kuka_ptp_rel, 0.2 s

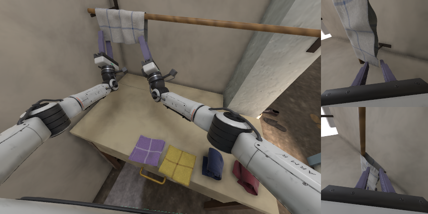R joints 64 -14 -84 29 -94 -50 41, 727 145 1136, 76 39 53, 62 -17 -76, 35. L joints 61 22 -72 35 -84 -60 78, 793 361 1128, 78 23 58, 62 -16 -77, 44. Torso joints 390. Base. Head 6 49. Camera 148 8 1356, 66 7 -75, 10 -100 0

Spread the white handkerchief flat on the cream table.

R: GRIP(4.7)
L: PTP_REL {A1 0.00, A2 0.05, A3 -0.04, A4 0.01, A5 -0.05, A6 0.05, A7 0.11}
L: GRIP(3.6)
